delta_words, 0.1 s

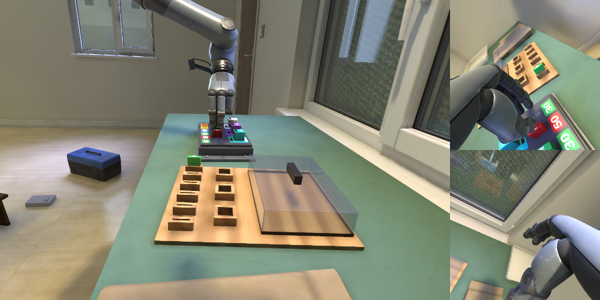R 64 -313 254, 0 100 0, 99 0 -13, 96, tips 17 -13 122, 29 106 124, 6 107 125, -18 107 121. L -16 182 676, 1 99 -12, -6 12 99, 13, tips 16 -32 123, 25 -61 124, 6 -62 124, -13 -41 61. Camera 1054, 2 36 93, 100 -5 0

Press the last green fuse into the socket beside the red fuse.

R near 1 tipaway 0 L left 14 up 7 near 40 tipaway 1 open 1t501501501i500499500m500500500r500501504
